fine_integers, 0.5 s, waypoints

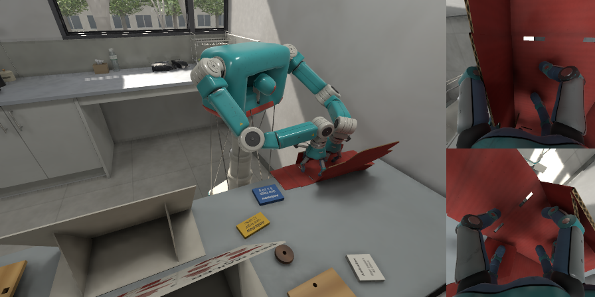R 438 3 33, 3 10 -99, 40 91 10, 85, tips 0 -49 123, 51 0 123, 0 49 123, -50 0 123. L 432 133 21, -21 12 -97, 91 40 -15, 79, tips 0 47 123, 49 0 123, 0 -46 123, -34 0 122. Base. Camera 687 -786 630, -61 56 -57, 68 74 0
43789,300,3308,6406,30578,1574,8478,0,-4905,12307,5135,0,12309,0,4913,12346,-4982,0,12291,43250,13284,2139,-16000,-24122,199,7902,0,4659,12257,4858,0,12331,0,-4583,12328,-3411,0,12237,0,0,0

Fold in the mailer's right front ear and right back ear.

45470,-344,3631,6428,30580,1553,8491,0,-4997,12306,5051,0,12312,0,4863,12341,-5044,0,12286,42664,13381,1020,-15829,-23802,619,7658,0,4348,12342,4684,0,12379,0,-4600,12323,-3788,0,12328,51,-1,3
